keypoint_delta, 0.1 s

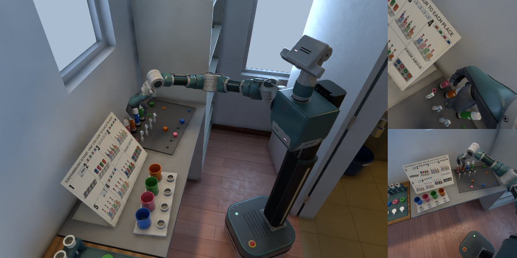R -268 818 1022, 0 100 0, -99 0 -16, 42, tips 15 18 125, 24 75 125, 6 75 125, -10 40 66, -22 39 60. Base. Camera 1002, 2 66 75, 100 -2 0

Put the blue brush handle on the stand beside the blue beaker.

R481488550495500499504500500t500500500i500500500m500499500l500500500 B500500500
